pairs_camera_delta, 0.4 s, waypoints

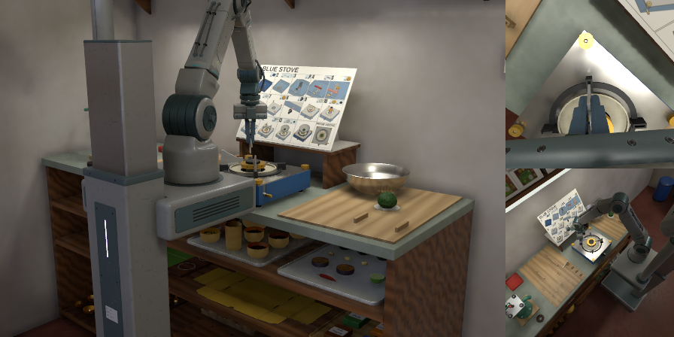R -8 -99 1908, 0 97 23, 100 -3 9, 4. Base. Camera 508, 0 -97 -23

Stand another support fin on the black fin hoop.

position x=+0 y=+8 z=+1 rotation rx=+0.0 ry=+0.2 rz=+0.0 grip=-4 | base forward=+0 left=+0 turn_left=+0.0
